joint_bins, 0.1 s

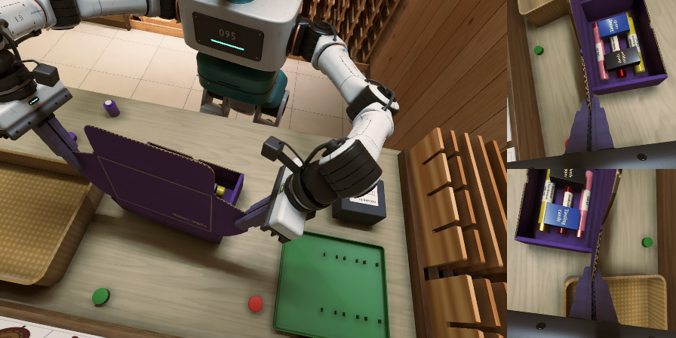R joints 107 25 -79 54 -79 96 -58, 615 -156 1041, 18 27 -95, 98 0 18, 2. L joints 101 34 -69 53 -77 98 -67, 614 218 1041, 17 -45 -88, -98 0 -19, 2. Torso joints 250. Base. Camera 770 248 1555, -47 -9 -88, -32 94 8

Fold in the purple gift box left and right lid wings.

128 132 128 138 128 125 142 0 126 135 129 143 128 122 144 1 128 128 128 128
